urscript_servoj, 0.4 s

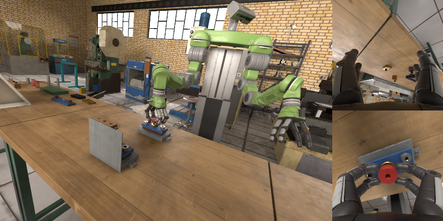R joints 12 8 65 31 132 132 -118, 570 -307 67, 0 0 -100, -54 -84 0, 31, tips 18 -23 130, 18 24 130, -18 23 130, -18 -23 130. L joints 10 -14 69 66 37 -114 -37, 589 290 130, 46 9 -88, -41 90 -13, 126, tips 18 75 147, 18 -75 147, -18 -74 147, -18 74 146. Torso joints 732. Base. Camera 1269 -90 375, -93 -22 -30, -27 95 13
servoj([0.2182, 0.1448, 1.1403, 0.5363, 2.2984, 2.2990, -2.0555]) # right
rq_move(193) # right
set_thumb([0.018, -0.023, 0.130]) # right
set_index([0.018, 0.024, 0.130]) # right
set_middle([-0.018, 0.023, 0.130]) # right
set_ring([-0.018, -0.023, 0.130]) # right
servoj([0.1811, -0.2485, 1.2014, 1.1587, 0.6511, -1.9812, -0.6403]) # left
rq_move(0) # left
set_thumb([0.018, 0.075, 0.147]) # left
set_index([0.018, -0.075, 0.147]) # left
set_middle([-0.018, -0.074, 0.147]) # left
set_ring([-0.018, 0.074, 0.146]) # left
set_torso([0.732])
set_base([0.000, 0.000, 0.0000])

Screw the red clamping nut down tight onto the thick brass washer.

servoj([0.2183, 0.1344, 1.2198, 0.4297, 2.3434, 2.2328, -2.6539]) # right
rq_move(210) # right
set_thumb([0.018, -0.020, 0.130]) # right
set_index([0.018, 0.018, 0.130]) # right
set_middle([-0.018, 0.018, 0.130]) # right
set_ring([-0.018, -0.017, 0.130]) # right
servoj([0.1814, -0.2477, 1.2011, 1.1579, 0.6516, -1.9810, -0.6403]) # left
set_index([0.018, -0.074, 0.147]) # left
set_middle([-0.018, -0.073, 0.147]) # left
set_ring([-0.018, 0.074, 0.147]) # left
set_base([0.000, 0.000, -0.0001])
